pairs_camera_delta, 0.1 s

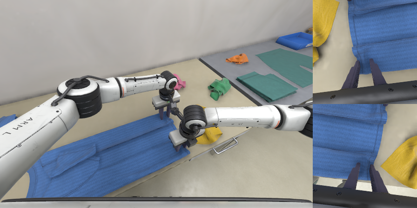R 115 205 548, 0 64 77, 92 -30 25, 30. L 48 70 661, 1 64 77, -92 31 -24, 31. Base. Head 0 50. Camera 1368, 0 -64 -77

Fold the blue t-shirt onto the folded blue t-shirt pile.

R: position x=-2 y=+3 z=+1 rotation rx=-0.1 ry=+0.0 rz=+0.0 grip=-10 | L: position x=-4 y=+3 z=+1 rotation rx=-0.1 ry=-0.4 rz=+0.3 grip=-10 | base forward=+0 left=+0 turn_left=+0.0
